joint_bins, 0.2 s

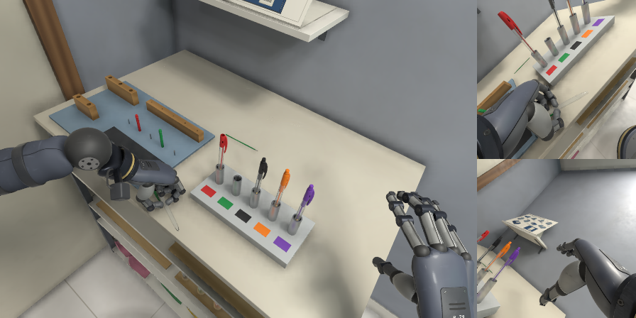R joints 11 61 -39 94 25 38 30, 541 -253 181, 67 61 -42, 31 28 91, 96, tips 15 -12 123, 21 106 124, 4 106 125, -13 107 122, -28 104 102. L joints -1 28 -26 113 22 -63 17, 429 140 -3, -6 -11 -99, -94 34 2, 0, tips 18 -36 105, 19 -54 107, 7 -44 66, -10 -40 59, -22 -41 53. Torso joints 816. Base. Camera 214 -182 553, 58 38 -72, 61 -79 8

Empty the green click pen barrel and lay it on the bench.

128 128 128 128 128 128 128 255 128 128 128 128 128 128 128 128 128 128 128 128 128 128 128 127 129 129 131 128 126 129 0 128 127 128 128 128 128 128 128 128 128 128 128 128 127 126 128 128 128 128
